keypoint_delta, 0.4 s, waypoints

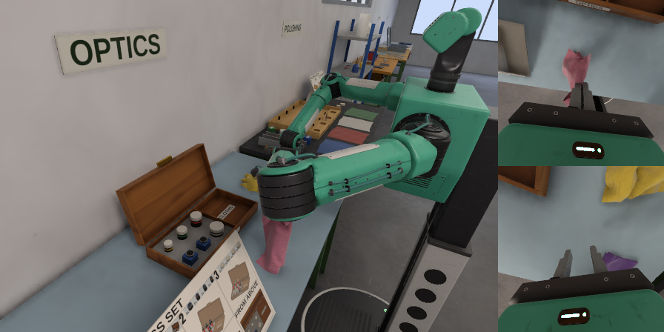R 202 712 1165, -1 100 0, -4 0 100, 36. L 136 626 813, 1 100 0, 46 0 89, 2. Base. Camera 829, 3 48 88, 100 -6 0

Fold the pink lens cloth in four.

R500500500500500500500500500 L522536543498500497503500505 B500500500
